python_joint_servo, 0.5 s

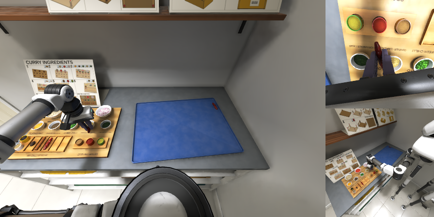R joints -100 102 95 103 80 83 -22, 573 373 90, -1 0 -100, -33 94 0, 12. Torso joints 662. Base. Head 0 48. Camera 249 0 592, 67 0 -74, 0 -100 0
arm.servo_j([-1.740, 1.773, 1.653, 1.803, 1.391, 1.451, -0.379])
arm.gripper.move(0.012)
torso.move(0.662)
base.move(0.000, 0.000, 0.000)
head.move(0.000, 0.837)

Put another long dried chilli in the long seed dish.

arm.servo_j([-1.781, 1.715, 1.666, 1.509, 1.424, 1.490, 0.164])
arm.gripper.move(0.009)
head.move(-0.002, 0.837)
